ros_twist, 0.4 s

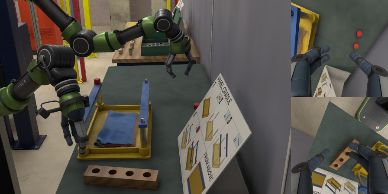R 421 -385 198, 0 0 -100, -59 81 0, 41, tips 0 -30 145, 12 29 147, -12 29 146. L 717 180 195, -2 0 -100, 95 31 -1, 44, tips 0 31 145, 12 -30 147, -12 -29 146. Base. Camera 671 -1145 668, -7 91 -40, 100 6 -4

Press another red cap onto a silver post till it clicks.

right_twist: {linear: {x: 0.000, y: 0.000, z: 0.000}, angular: {x: 0.00, y: 0.00, z: 0.00}}
right_gripper: {position: 0.042}
right_thumb: {thumb_x: 0.000, thumb_y: 0.000, thumb_z: 0.000}
right_index: {index_x: 0.000, index_y: 0.000, index_z: 0.000}
right_middle: {middle_x: 0.000, middle_y: 0.000, middle_z: 0.000}
left_twist: {linear: {x: 0.165, y: -0.008, z: -0.023}, angular: {x: 0.00, y: 0.01, z: -0.06}}
left_gripper: {position: 0.043}
left_thumb: {thumb_x: 0.000, thumb_y: 0.000, thumb_z: 0.000}
left_index: {index_x: 0.000, index_y: 0.000, index_z: 0.000}
left_middle: {middle_x: 0.000, middle_y: 0.000, middle_z: 0.000}
cmd_vel: {linear: {x: 0.000, y: 0.000}, angular: {z: 0.000}}
